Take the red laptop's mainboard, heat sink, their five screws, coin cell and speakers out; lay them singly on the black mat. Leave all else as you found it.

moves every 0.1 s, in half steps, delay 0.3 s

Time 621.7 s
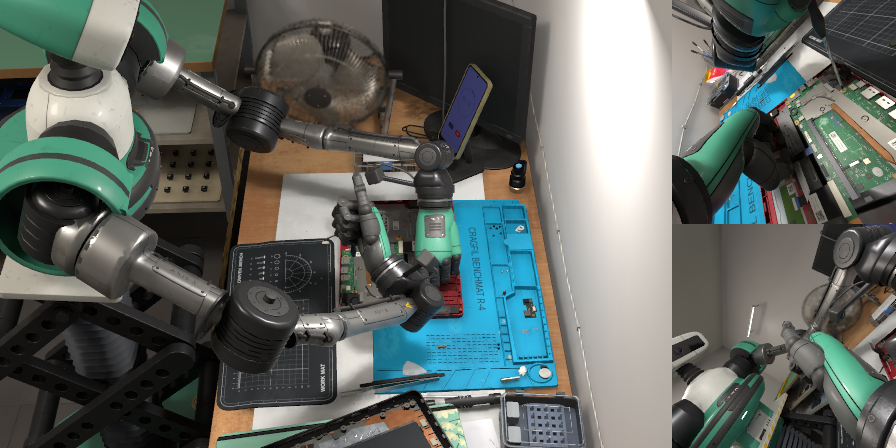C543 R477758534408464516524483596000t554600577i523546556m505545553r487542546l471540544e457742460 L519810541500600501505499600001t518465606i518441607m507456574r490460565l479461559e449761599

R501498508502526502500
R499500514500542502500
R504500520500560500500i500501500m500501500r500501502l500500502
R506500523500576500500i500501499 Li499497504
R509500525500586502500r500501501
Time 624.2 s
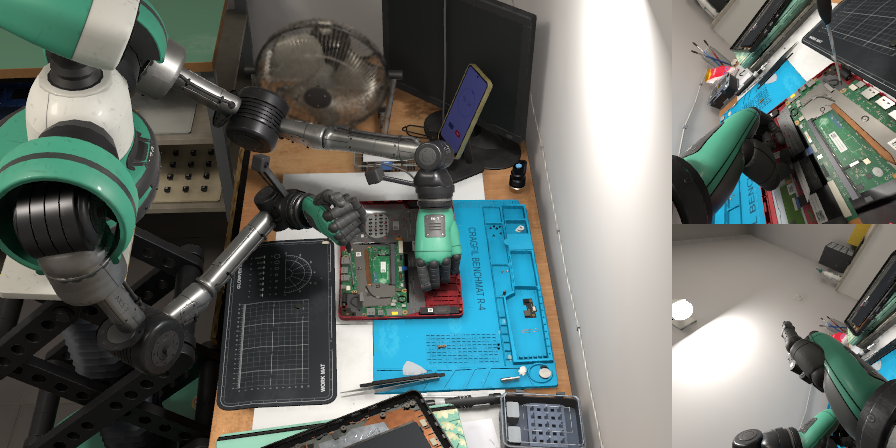C543 R499757538593463496489484402000t554600577i523546556m505545553r488542546l471541543e412785498 L519809541500600501505499600001t518465606i518441608m507457574r490460565l479461559e449762599

R500504504500486500500m500502499 Li499497503
R500502504500488500500
hold
R500502502500498500500
hold
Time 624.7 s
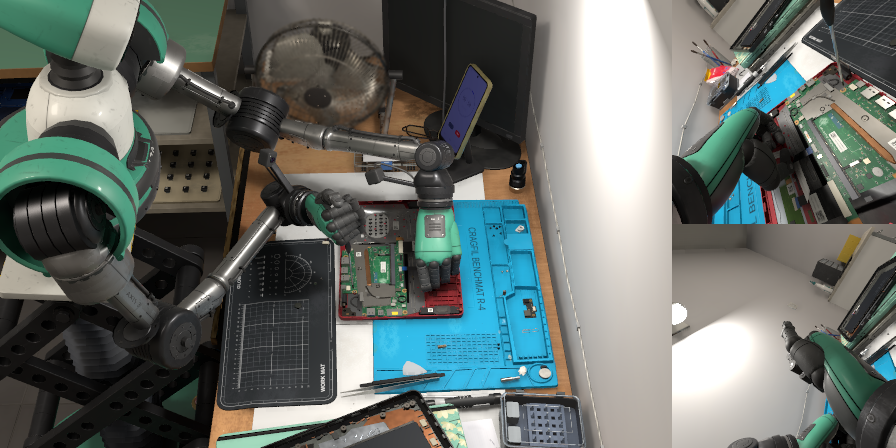C543 R499757538593463497490484402000t554600577i523546556m505545553r488542546l471541543e414785495 L519810541500600501505499600001t518465606i518441607m507456574r490460565l479461559e449762599

R502500500
R502500500500498500500
R504502502500496500500
R504506502500494500500
R502506502498492500500 Li499497504
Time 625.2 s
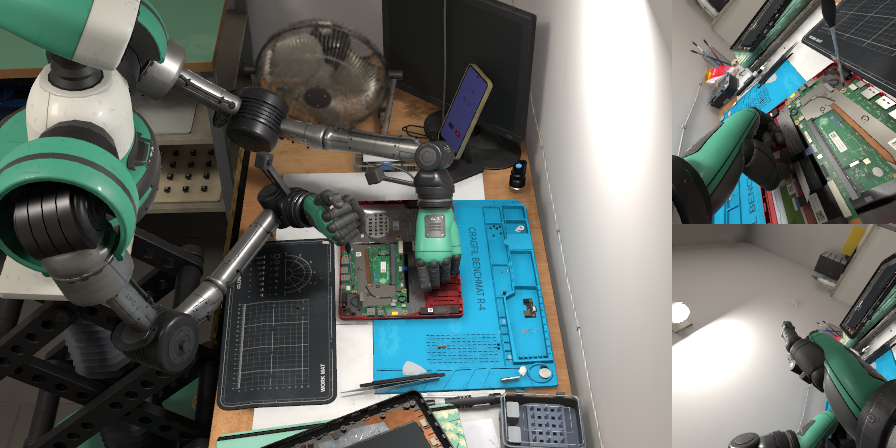C543 R499757538593463498492485402000t554600577i523546556m505545553r488542546l471541543e414785495 L519810541500600501505499600001t518465606i518441607m507456574r490460565l479461559e449761599

R500504502500492500500
R500504502500494500500
R502504502500494502500
R502504502
R500504502500496500500
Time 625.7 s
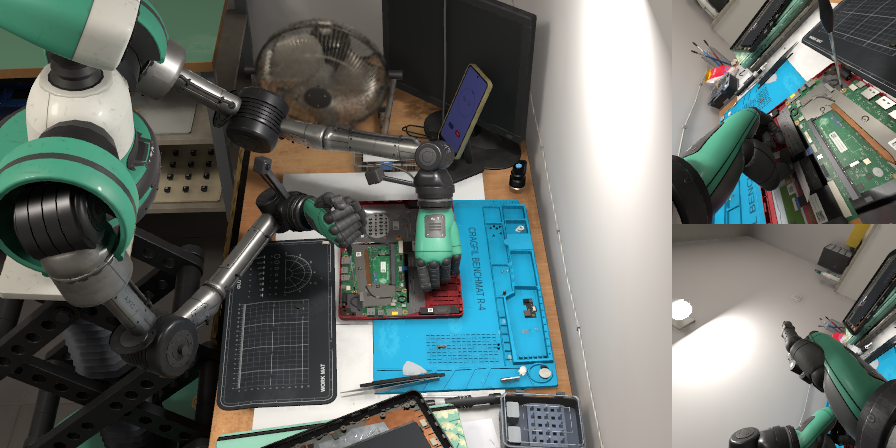C543 R499758539593462503497485401000t554600577i523546556m505545553r488542546l471541543e413785492 L519809541500600501505499600001t518465606i518441608m507457574r490460565l479461559e449761599

hold
Ri500501500m500501500r500501502l500500502
Ri500501499
Rr500501501 Li499497503
Ri500501499r500501500
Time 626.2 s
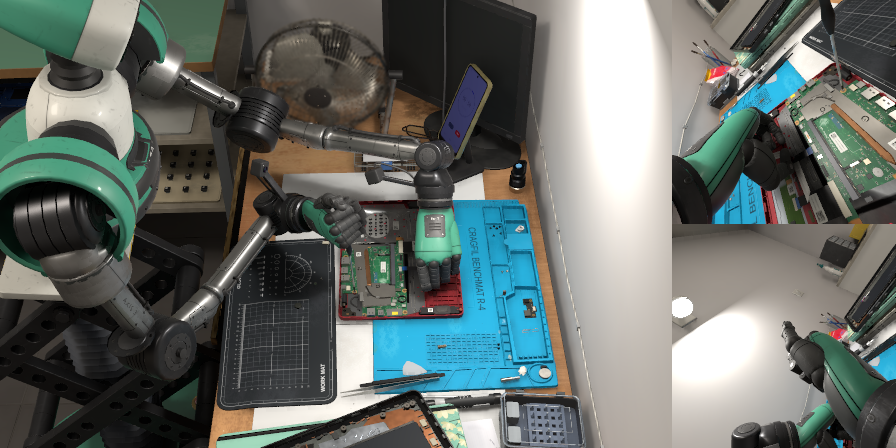C543 R499759540592463507501484401000t554600577i523546556m505545553r488542546l471541543e413785491 L519809541500600501505499600001t518465606i518441608m507457574r490460565l479461559e449761599

R504502500i500502498m500503498r500502497l499502497
R504504502500496500500
R504504504500488500500
R500504504500478498500l500501499
R497504506500470498500
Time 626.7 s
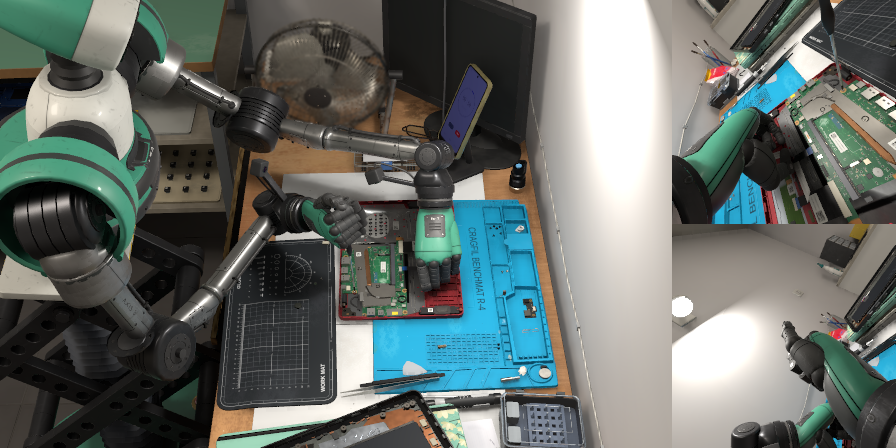C543 R499759540593463507501484401000t554600577i523546556m506545553r488542548l471540545e413785491 L519809541500600501505499600001t518465606i518441608m507457574r490460565l479461559e449761599

R495504507500462498500 Li499497502
R493504509500458498500
R491504509502458498500
R493504507502458498500
R493504507500458498500
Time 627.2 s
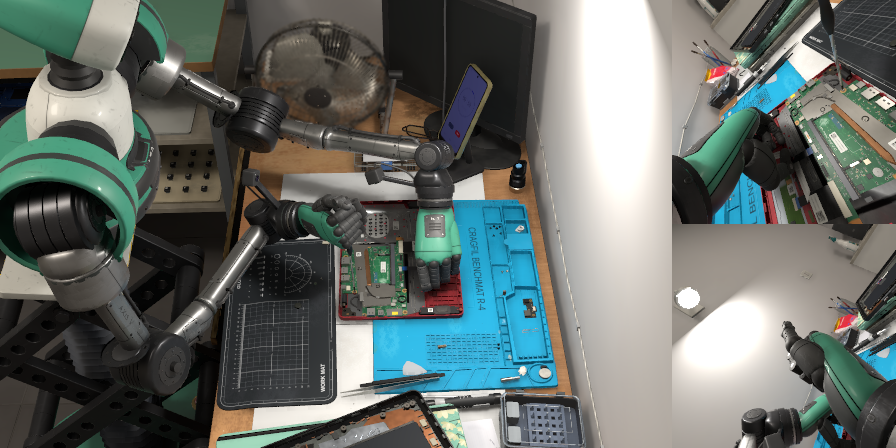C543 R498759542588463529524484404000t554600577i523546556m506545553r488542546l471540543e411785480 L519809541500600501505499600001t518465606i518441608m507457574r490460565l479461559e449761599

R491504507500458498500
R491504507500458498500 Li499497503
R490504505500458498500
R490504503502456498500
R488504503502456500500
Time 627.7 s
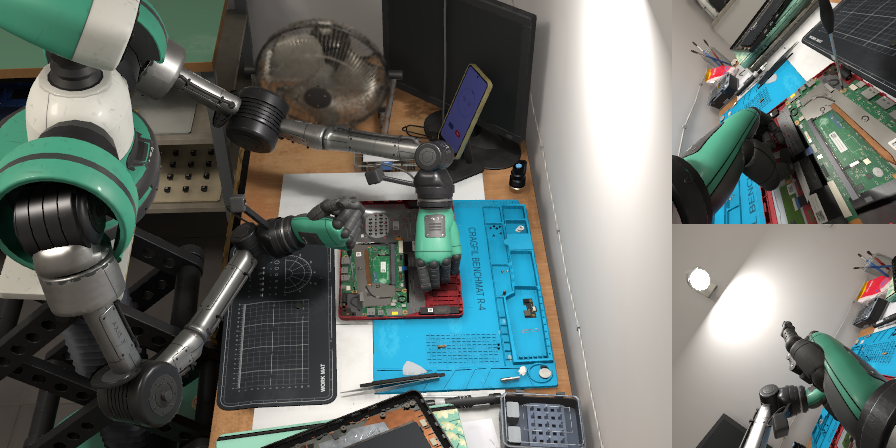C543 R495759545573463558556484419000t554600577i523546556m506545553r488542546l471540543e411782464 L519809541500600501505499600001t518465606i518441608m507457574r490460565l479461559e449761599

R488504503500458500500
R490504503500458500500
R490504501502458498500
R490504499502458500500
R490504499500456500500
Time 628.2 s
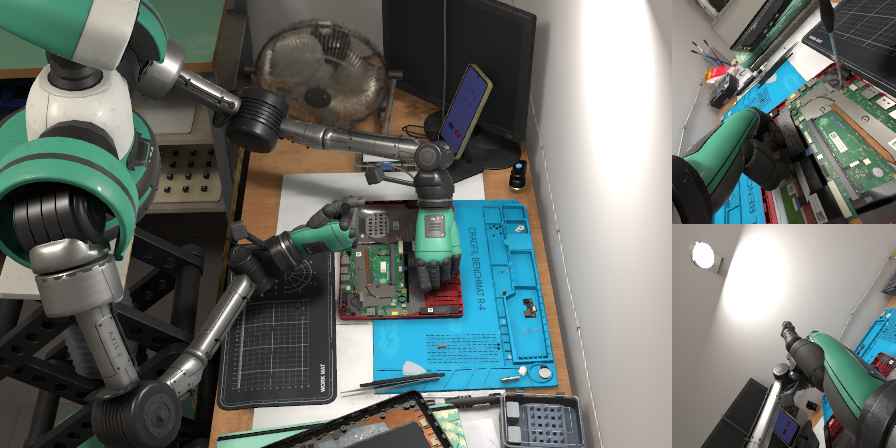C543 R491759547548463580581483444000t554600577i523546556m506545553r488542546l471540543e414774449 L519809541500600501505499600001t518465606i518441608m507457574r490460565l479461559e449761599

R490504499500456500500
R490504497502458500500
R490504497502458500500
R489504495500458500500
R491504495500458500500
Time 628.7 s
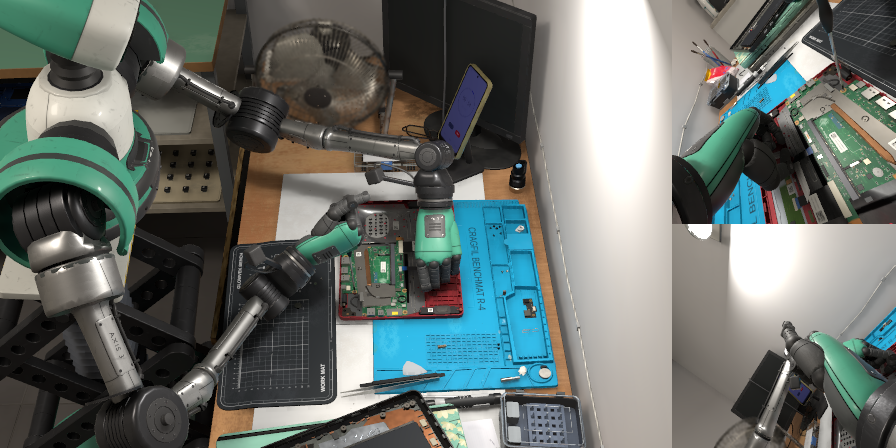C543 R487759548516463592596483477000t554600577i523546556m506545553r488542546l471540543e420763439 L519809541500600501505499600001t518465606i518441608m507457574r490460565l479461559e449761599

R491504495502458500500
R493504493502456500500
R493504491500456500500
R493504493500458500500
R493504493502458502500
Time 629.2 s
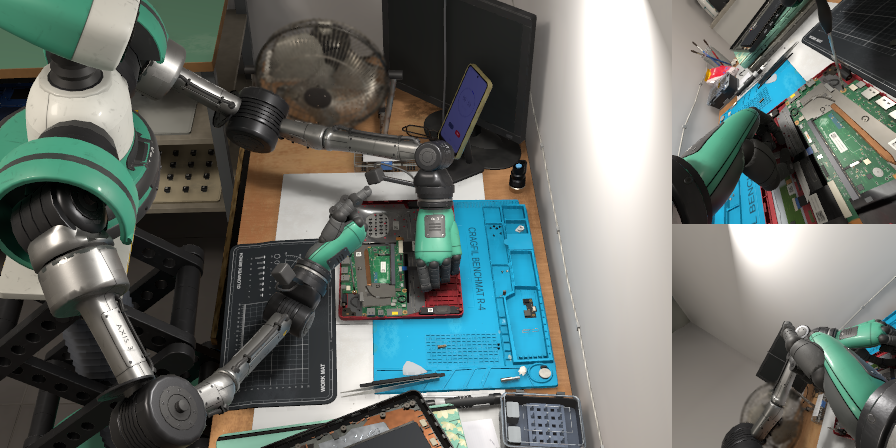C543 R483759546483463591598482511000t554600577i523546556m506545553r488542546l471540543e429753435 L519809541500600501505499600001t518465606i518441608m507457574r490460565l479461559e449761599

R495502492502456502500
R495504490500456500500
R495504490500458500500
R497504490502458500500
R497504490502456500500
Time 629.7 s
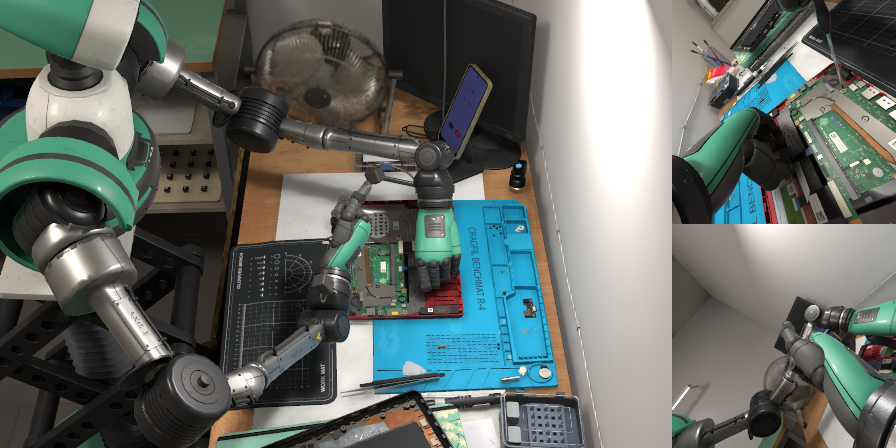C543 R480758544451463579587483546000t554600577i523546556m506545553r488542546l471540543e439746437 L519809541500600501505499600001t518465606i518441608m507457574r490460565l479461559e449761599

R497504488500456500500
R499504488500458502500
R501502488502458502500
R501502490502456502500
R501504490500456500500
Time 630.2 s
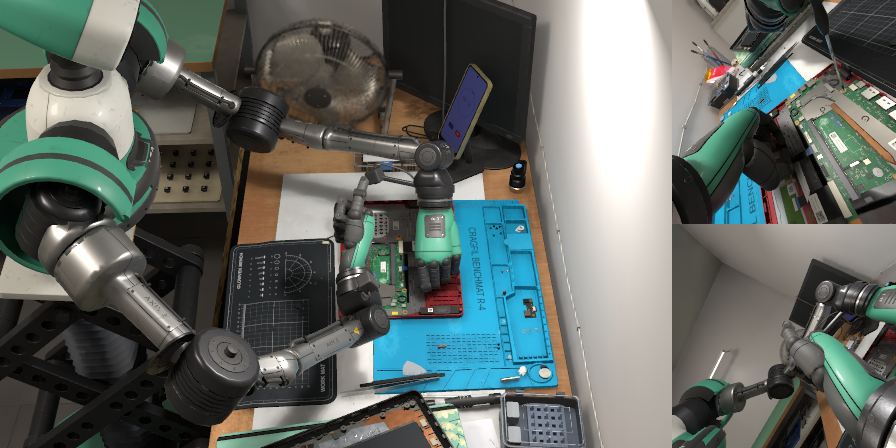C543 R477759540426465557565483574000t554600577i523546556m506545553r488542546l471540543e447743444 L519809541500600501505499600001t518465606i518441608m507457574r490460565l479461559e449761599

R501504490500456500500
R501504490502460502500
R501502492502468502500
R504502496500478502500
R502504498
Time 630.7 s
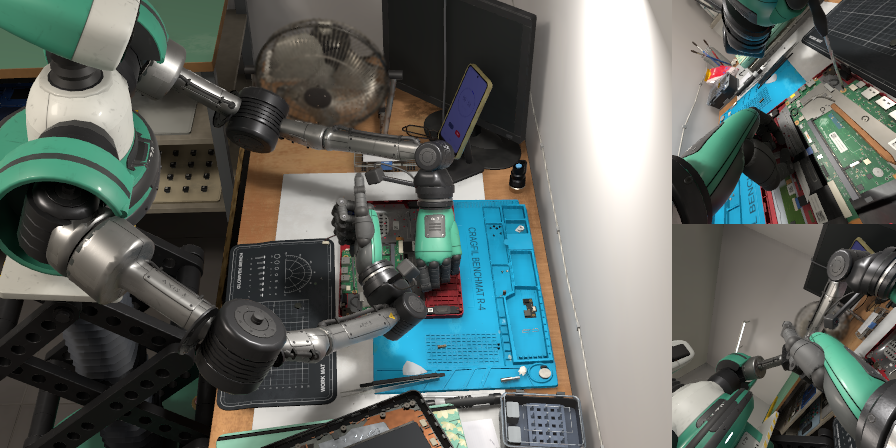C543 R476758536411465527535483592000t554600577i523546556m506545553r488542546l471540543e456742456 L519809541500600501505499600001t518465606i518441608m507457574r490460565l479461559e449761599

hold
Li499496503
hold
R502498500500500500500 Li499496504
R502490500500500502500
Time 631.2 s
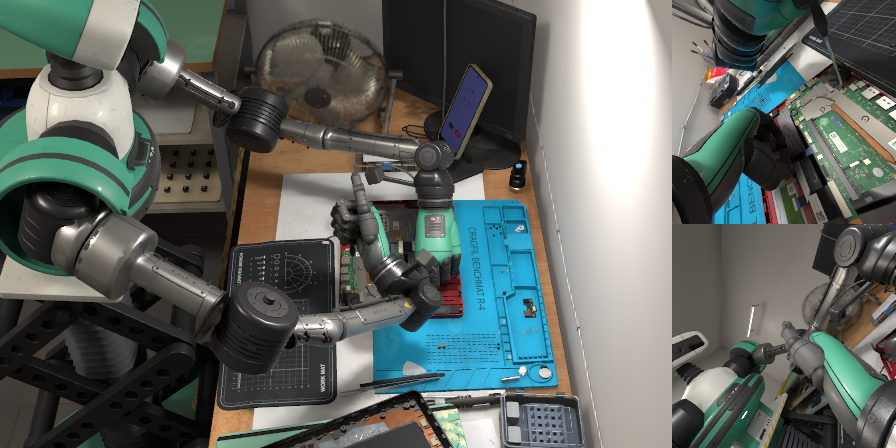C543 R476758534408465516523483596000t554600577i523546556m506545553r488542546l471540543e457742460 L519809541500600501505499600001t518465606i518441608m507457574r490460565l479461559e449761599

R502488502502504502500
R503492506502512502500
R501496510502524502500m500502499 L498512502
R501498514500542502500
R504500518500560502500i500501500m500501500r500501502l500500502
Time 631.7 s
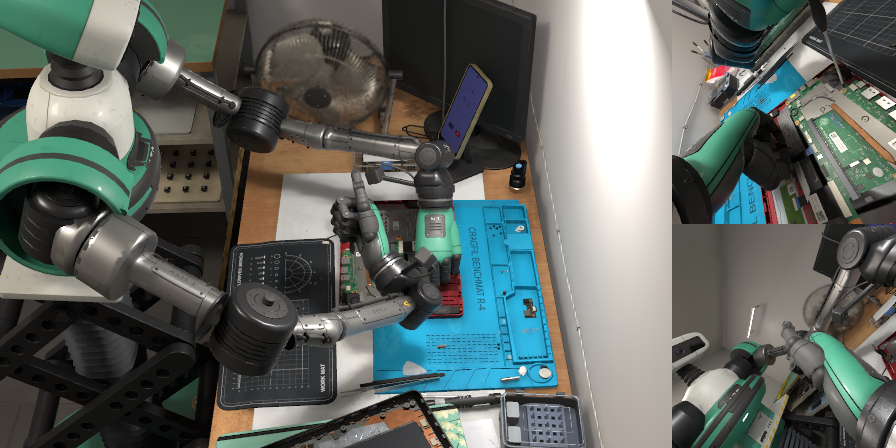C543 R477757535409464519527483595000t554600577i523546556m506545553r488542546l471540543e457742458 L519809541500600501505499600001t518465606i518441608m507457574r490460565l479461559e449761599

R506500521500576502500
R511500525500584502500
R515498525500590502500l500501501
R516498522500592502500e421538454
R518498520500592502500i500501499r499501499l500501500 Li499496503
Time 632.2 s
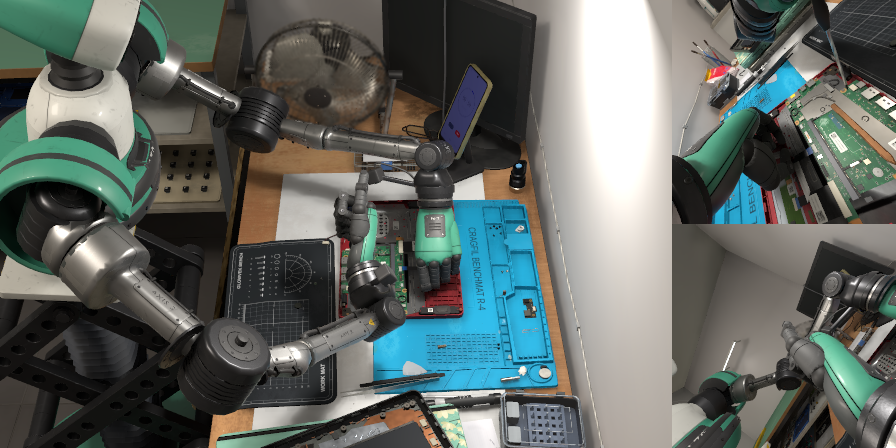C543 R479756542431463562571482568000t554600577i523546556m506544553r488542548l471540545e445744442 L519809541500600501505499600001t518465606i518441608m507457574r490460565l479461559e449762599

R520500518500590502500i501502498m500503499r499502497l499501497
R521500514500590502500
R523500508500590502500e406606550
R526500503502592502500i500502499e413606577
R528500499502594504500e422600602
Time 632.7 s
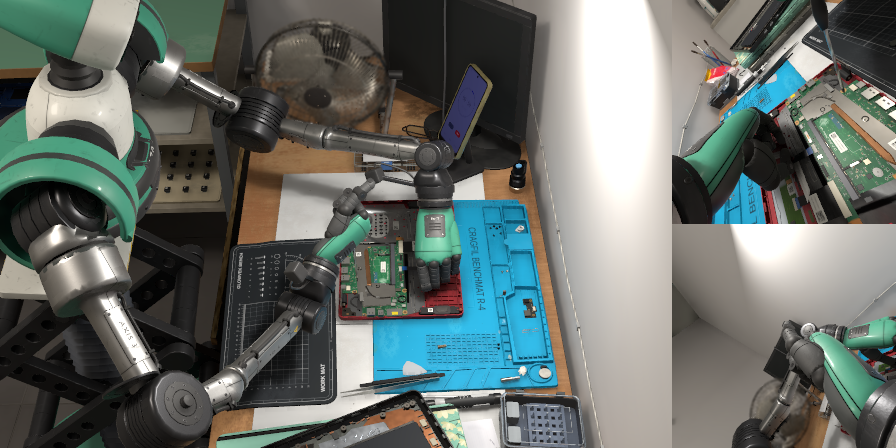C543 R485756548488462592598482506000t554600577i523546556m506545553r487542547l471540544e428755436 L519809541500600501505499600001t518465606i518441608m507457574r490460565l479461559e449761599

R528500495502594504500
R525502489500594504500
R523502486500594504500
R520502484502594504500
R518502482502592502500e503518648
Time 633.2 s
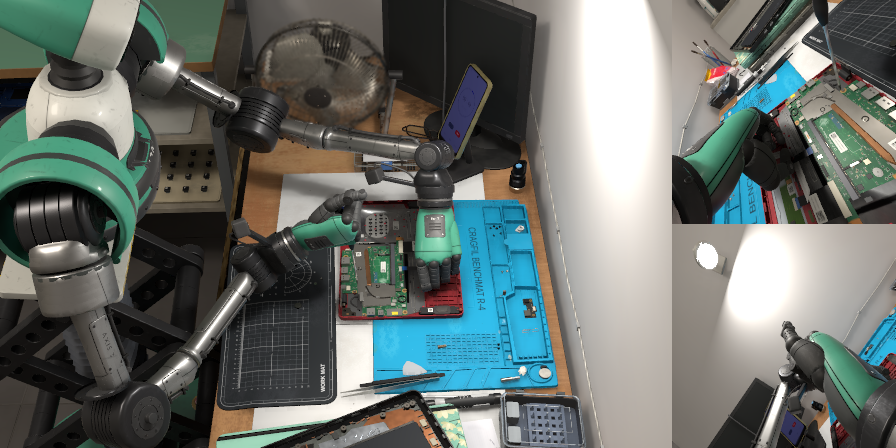C543 R494756547562461569568483429000t554600577i523546556m506545553r487542546l471540544e406782462 L519809541500600501505499600001t518465606i518441608m507457574r490460565l479461559e449761599

R514502480502586502500e519502633
R510502481502574502500e536490603 Li499496502
R506500483502560502500e547484570
R503498488500542500500e550484537
R501500494500524500500e540490514
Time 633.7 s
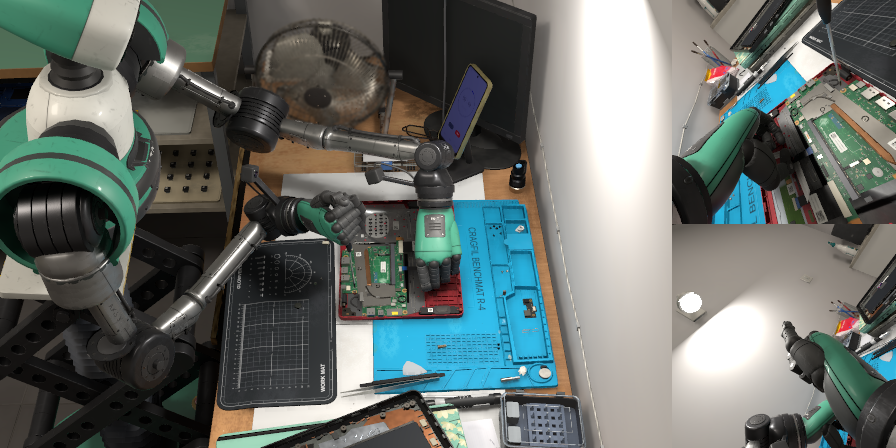C543 R499756540592462509503484401000t554600577i523546556m506545553r487542546l471540544e406786494 L519809541500600501505499600001t518465606i518441608m507457574r490460565l479461559e449762599

R502502500500504500500
R502504504500490502500e510500481
R500504504500486500500m500502499l500501499
R500502504500488500500
R500502502 Li499497504
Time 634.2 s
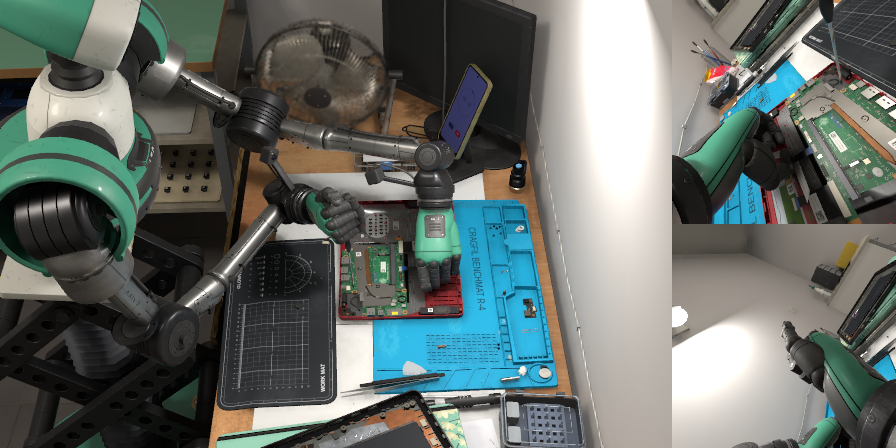C543 R499757538592462494487484402000t554600577i523546556m506545553r487542546l471540544e414784497 L519810541500600501505499600001t518465606i518441607m507456574r490460565l479461559e449762599

hold
hold
hold
R500504502500496500500
R500508504500494500500
R500508504500492500500
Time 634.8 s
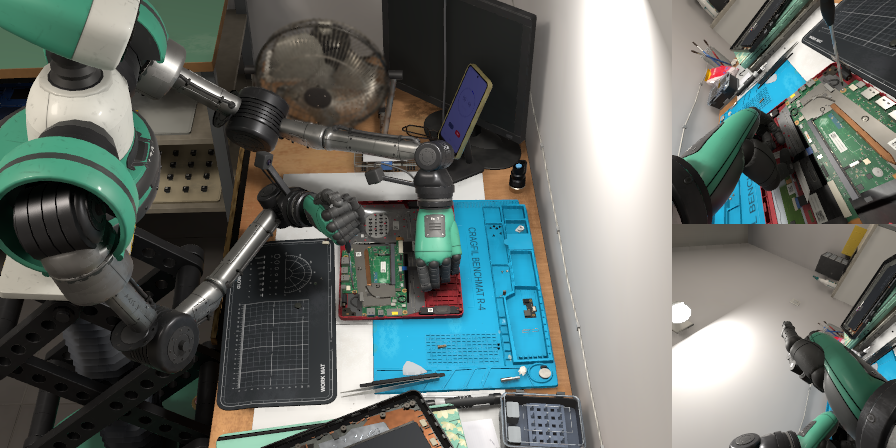C543 R499757538593462498492484402000t554600577i523546556m506545553r487542546l471540543e414785495 L519809541500600501505499600001t518465606i518441608m507457574r490460565l479461559e449761599

R502506502500492500500
R500504502500494500500
R500504502500494500500
hold
R502504502500496500500i500501500m500501500r500501502l500501502
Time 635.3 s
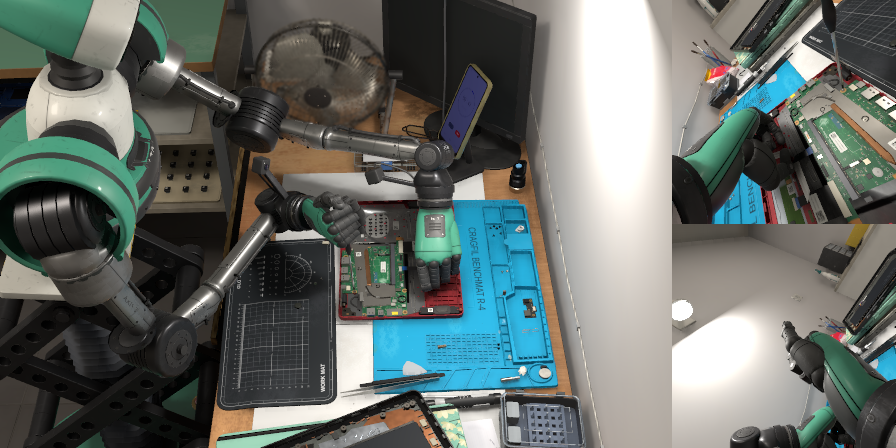C543 R499758539592462504497484401000t554600577i523546556m506545553r487542546l471540544e413785493 L519809541500600501505499600001t518465606i518441608m507457574r490460565l479461559e449761599

Ri500501499
Rr500501501
Ri500501499
Ri500502499m499502498r500502497l500501499
Rm499503498l500501497
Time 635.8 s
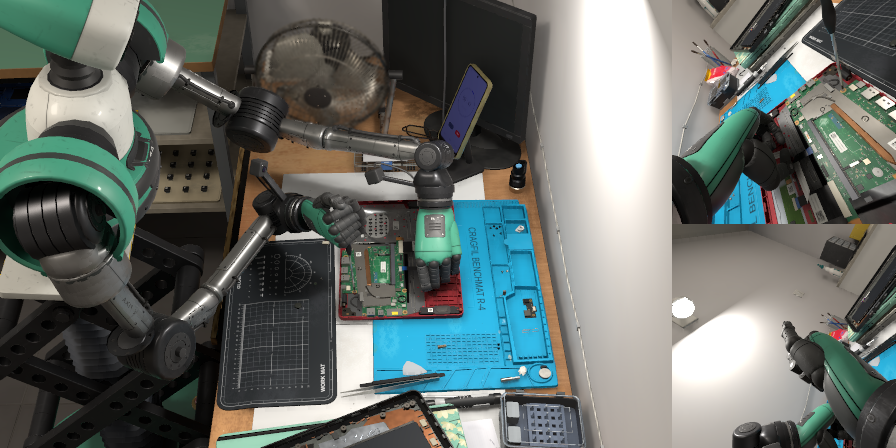C543 R499759540592462506500484401000t554600577i523546556m506544554r487542548l471541545e413785492 L519809541500600501505499600001t518465606i518441608m507457574r490460565l479461559e449761599

Li499497503
R504504500500498500500
R502504502500492500500
R500504504500484498500
R497502506502472498500
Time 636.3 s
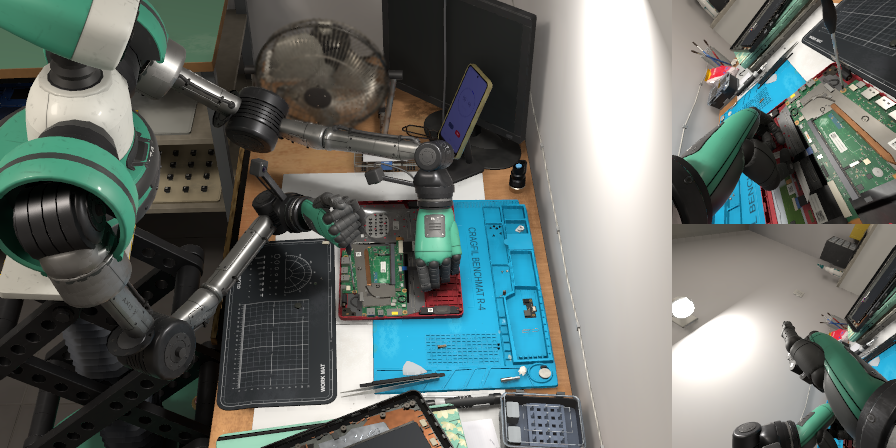C543 R499759540592462507501484401000t554600577i523546556m505545553r488542546l471540543e413785492 L519809541500600501505499600001t518465606i518441608m507457574r490460565l479461559e449761599

R495504507502464498500
R493504507500458500500
R493504507500458500500
R491502507500458498500
R491504507500458498500
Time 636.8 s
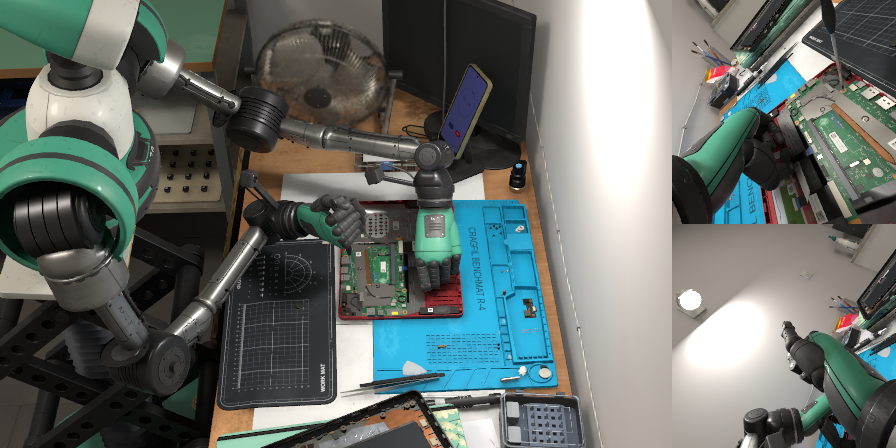C543 R498759542589462526521484404000t554600577i523546556m505545553r488542546l471540543e411786484 L519809541500600501505499600001t518465606i518441608m507457574r490460565l479461559e449761599

R491504507500458498500
R490504505502458500500
R490504505502458500500
R490504503500458500500
R488504503500458498500
